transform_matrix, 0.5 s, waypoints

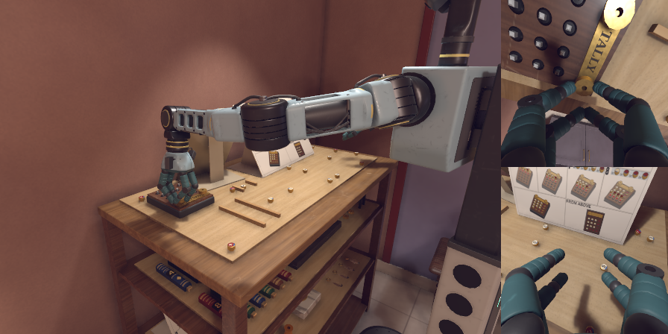R 481 -192 149, 65 46 -61, 58 -82 0, 48, tips 19 -32 131, 19 32 131, -19 32 131, -19 -31 131. L 461 568 67, -8 12 -99, -83 -56 0, 19, tips 19 17 130, 19 -18 131, -19 -5 127, -19 6 127. Base. Camera -259 856 418, 75 -57 -33, -60 -80 0
right matrix: 0.494 0.578 0.650 0.481 0.352 -0.816 0.458 -0.192 0.795 0.003 -0.607 0.149; gripper: 0.048; thumb: 0.019 -0.032 0.131; index: 0.019 0.032 0.131; middle: -0.019 0.032 0.131; ring: -0.019 -0.031 0.131
left matrix: 0.555 -0.828 -0.080 0.461 -0.820 -0.561 0.117 0.568 -0.142 0.000 -0.990 0.067; gripper: 0.019; thumb: 0.019 0.017 0.130; index: 0.019 -0.018 0.131; middle: -0.019 -0.005 0.127; ring: -0.019 0.006 0.127
base: 0.000 0.000 0.000

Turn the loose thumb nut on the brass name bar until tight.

right ring: -0.019 -0.032 0.131
left matrix: 0.418 -0.906 -0.062 0.463 -0.897 -0.422 0.129 0.571 -0.143 0.001 -0.990 0.068; gripper: 0.004; thumb: 0.018 0.003 0.125; index: 0.020 0.005 0.121; middle: -0.019 0.004 0.123; ring: -0.019 -0.003 0.123
